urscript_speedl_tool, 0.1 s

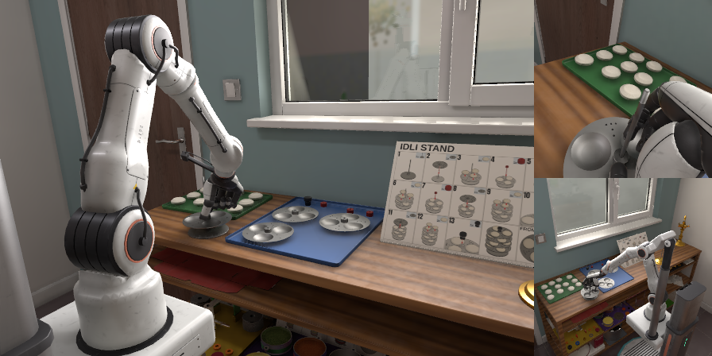R -219 441 1241, -38 92 5, 15 0 99, 20, tips 24 37 155, 24 96 156, 9 62 105, -14 58 92, -30 56 84. Base. Camera 1312, -1 25 97, 100 6 0

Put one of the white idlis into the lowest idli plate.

speedl(in_tool([-0.021, -0.008, -0.193, 0.00, 0.00, 0.00]), a=5)
rq_move(217)
set_thumb([0.000, 0.000, 0.000])
set_index([0.000, 0.000, 0.000])
set_middle([0.000, 0.000, 0.000])
set_ring([0.000, 0.000, 0.000])
set_little([0.000, 0.000, 0.000])
set_base([0.000, 0.000, 0.00])
